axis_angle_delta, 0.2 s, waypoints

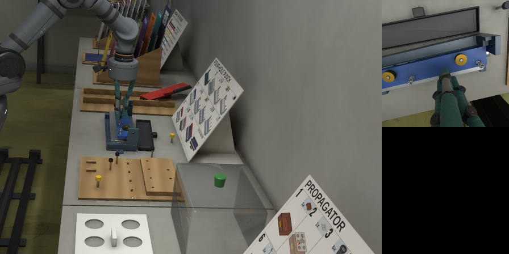R 515 279 82, 0 1 -100, 50 -87 0, 13. Base. Camera 392 -1521 742, 19 92 -35, 98 -16 12

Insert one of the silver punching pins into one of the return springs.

position: 0.2 -0.2 -0.1; rotation: -1.00 -0.04 0.00 0.1; gripper: 0.8
base: 0.0 0.0 0.0
